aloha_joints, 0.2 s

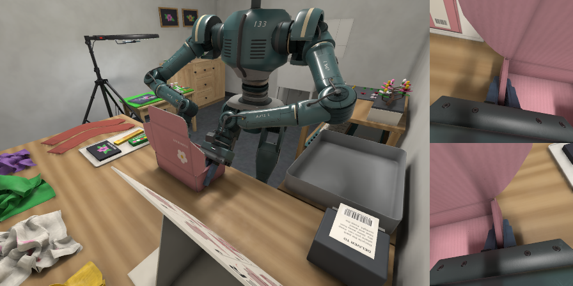R joints 48 36 -85 109 12 -79 89, 469 -135 22, 62 -10 -78, -16 -99 0, 9. L joints 58 29 -95 100 17 -66 79, 505 71 26, 64 -8 -76, -18 -98 -5, 12. Torso joints 437. Base. Camera 887 370 450, -72 -48 -51, -55 84 -2
[1.020, 0.512, -1.653, 1.751, 0.301, -1.152, 1.373, 0.11, 0.831, 0.629, -1.481, 1.895, 0.211, -1.381, 1.561, 0.08, 0.437, 0.000, 0.000, 0.000]

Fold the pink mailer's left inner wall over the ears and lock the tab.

[0.999, 0.479, -1.671, 1.689, 0.284, -1.147, 1.378, 0.25, 0.822, 0.623, -1.492, 1.879, 0.176, -1.372, 1.575, 0.07, 0.435, 0.000, 0.000, 0.000]
